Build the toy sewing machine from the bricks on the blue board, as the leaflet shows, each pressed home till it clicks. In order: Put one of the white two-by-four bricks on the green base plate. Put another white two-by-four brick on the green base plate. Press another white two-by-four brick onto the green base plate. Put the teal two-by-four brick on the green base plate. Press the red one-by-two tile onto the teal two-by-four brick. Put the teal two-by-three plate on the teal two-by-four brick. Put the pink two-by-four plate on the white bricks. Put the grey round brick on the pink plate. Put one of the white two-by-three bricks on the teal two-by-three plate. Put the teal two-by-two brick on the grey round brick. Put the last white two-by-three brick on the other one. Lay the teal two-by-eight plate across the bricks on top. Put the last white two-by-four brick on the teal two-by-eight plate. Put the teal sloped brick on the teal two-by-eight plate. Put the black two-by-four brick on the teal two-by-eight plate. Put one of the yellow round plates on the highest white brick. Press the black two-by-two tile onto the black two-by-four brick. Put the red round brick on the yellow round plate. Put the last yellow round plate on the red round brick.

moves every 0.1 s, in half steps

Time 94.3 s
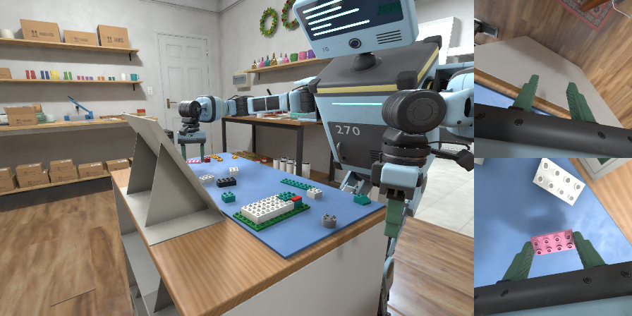C515 R454562491500600500400500498063e503510550 L571560351499600500437499422045e648498343

R555496408500524498500e487498455
R555496406500524498500
R555498408500526500500
R555496408498526500500
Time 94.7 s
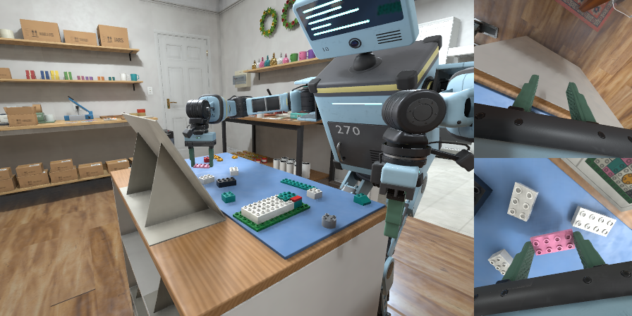C515 R466562471501600500401501517063e500510540 L571560351499600500437499422045e648498343

R555496408498524500500
R557496408500524500500
R555496408500526500500
R555496408500526500500
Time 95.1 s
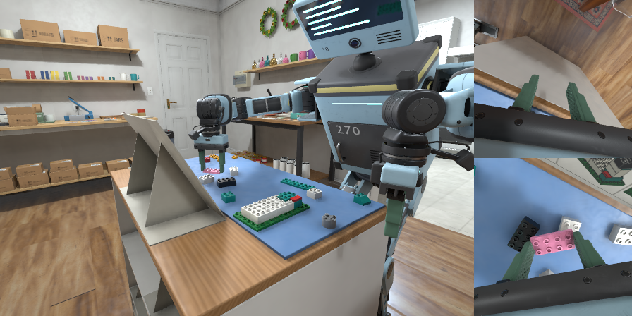C515 R478561451501600500406501535063e499512525 L571560351499600500437499422045e648498343

R555496408500524500500e504496421
R555494408498524500500
R555494408498526500500
R555496408500526500500
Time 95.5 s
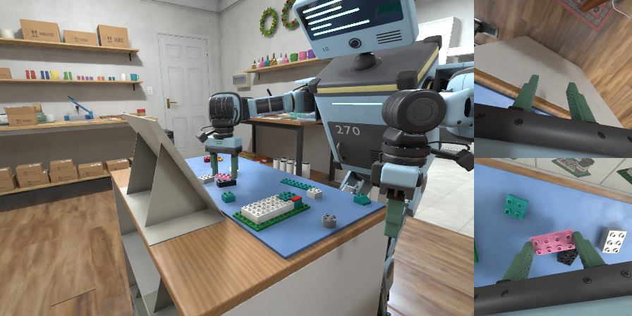C515 R490560431501600500415501552063e501512508 L571560351499600500437499422045e648498343

R555496408500524502500
R555496408498524502500
R555496408498526500500
R555496408500526500500
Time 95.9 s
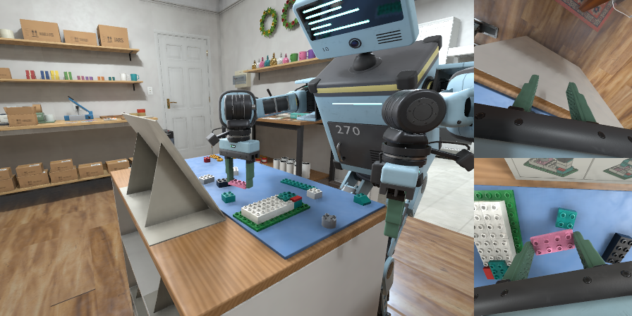C515 R502559411501600500426501567063e507511488 L571560351499600500437499422045e648498343

R555496410500524500500
R552498414498522500500
R543504427498516502500
R533510444500510502500
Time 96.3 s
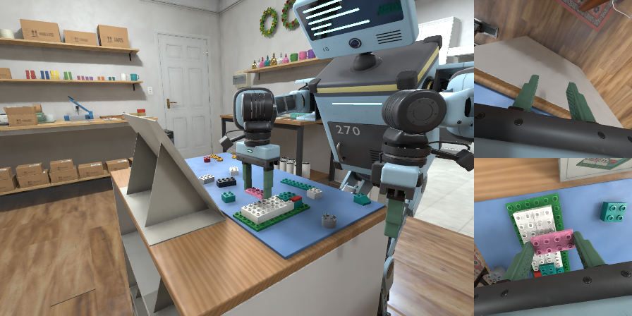C515 R513559393500600500438501578063e519510470 L571560351499600500437499422045e648498343

R519516470500506500500
R507518489498502500500
hold
hold
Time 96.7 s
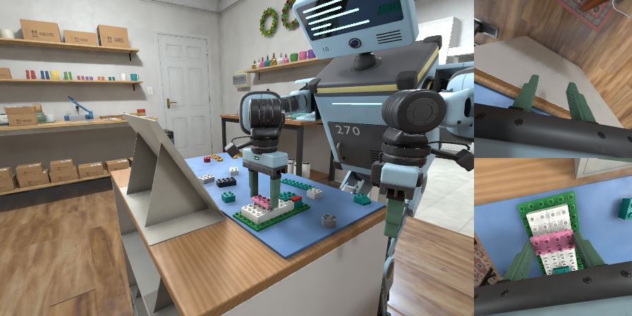C515 R515562389500600499440501580063e523511467 L571560351499600500437499422045e648498343

R500500500
hold
hold
R500504500
R500510500
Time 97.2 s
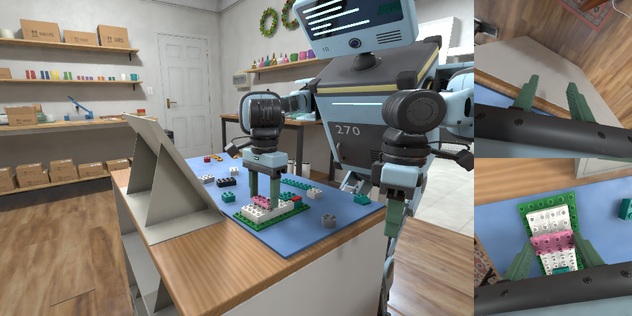C515 R515562389500600499440501580063e523511467 L571560351499600500437499422045e648498343

R500510500
R500506500
R500506500
R500508500
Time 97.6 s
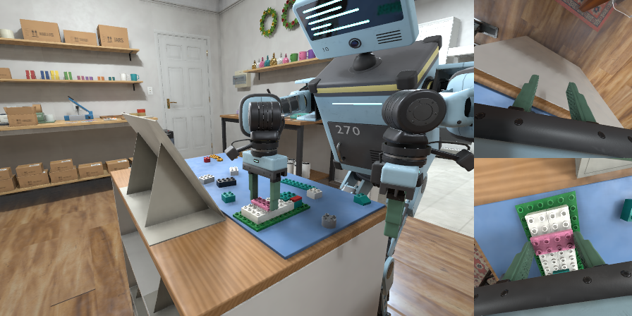C515 R515564389500600499439501580063e523512467 L571560351499600500437499422045e648498343

R500506500
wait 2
R500514500
R500520500
R500526500
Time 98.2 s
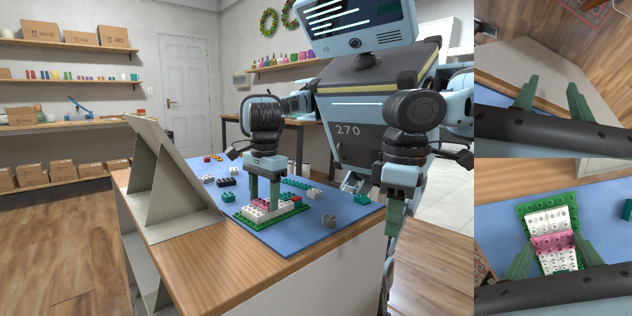C515 R515564389500600499440501580063e523512467 L572560351499600500437499422045e648498343

R500532500
R500530500502500498500
hold
hold
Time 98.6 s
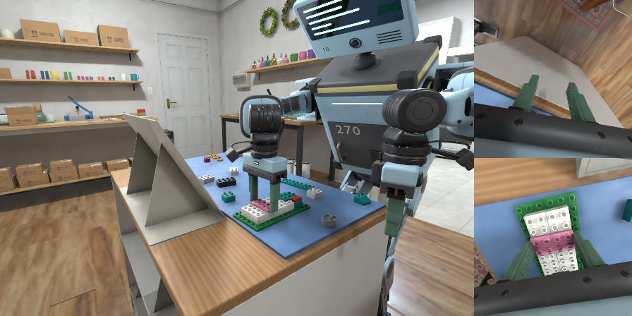C515 R515565389500600499440501580063e523512466 L572560351499600500437499422045e648498343

R500514500
R500504500
R500502500
R500500500500500500510
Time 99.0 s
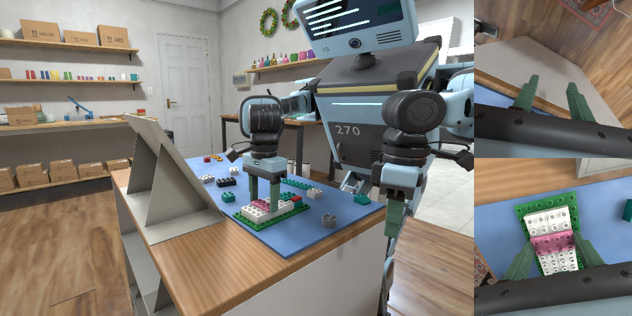C515 R515565389500600499440501580063e523512467 L571560351499600500437499422045e648498343

R500500500500500500506
R500498500
R500488500
R498476504 L498500502
